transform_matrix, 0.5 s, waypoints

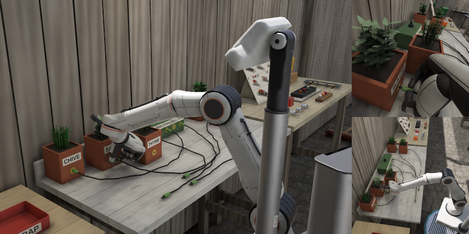R 726 189 885, 41 14 -90, 33 -94 0, 0, tips 26 50 155, 26 78 158, 9 64 90, -14 61 80, -31 59 72. Base. Camera -609 769 1573, 80 -51 -33, -54 -84 0
matrix: 0.852 0.328 0.409 0.726 0.295 -0.945 0.145 0.189 0.433 -0.003 -0.901 0.885; gripper: 0.000; thumb: 0.026 0.050 0.155; index: 0.026 0.078 0.158; middle: 0.009 0.064 0.090; ring: -0.014 0.061 0.080; little: -0.031 0.059 0.072
base: 0.000 0.000 0.000

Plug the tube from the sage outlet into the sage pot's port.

matrix: 0.851 0.329 0.409 0.730 0.295 -0.944 0.145 0.190 0.434 -0.003 -0.901 0.886; thumb: 0.028 0.066 0.147; index: 0.030 0.062 0.148; middle: 0.009 0.063 0.091; ring: -0.014 0.060 0.081; little: -0.030 0.059 0.074
